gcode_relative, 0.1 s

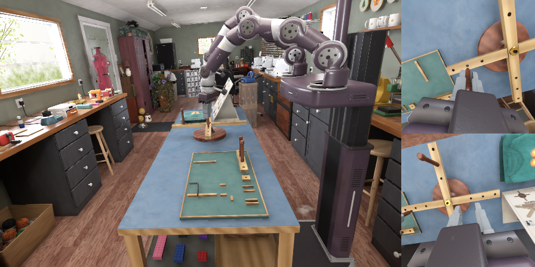R 534 -312 234, 16 0 -99, 1 -100 0, 32. L 524 -70 173, 8 -5 -100, -48 -88 1, 15. Base. Camera 466 1061 484, 8 -94 -34, -100 -6 -7

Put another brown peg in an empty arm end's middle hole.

T2 G91 G1 X0.3 Y-0.3 Z-2.6 A0.0 B0.0 C0.0 S0.3
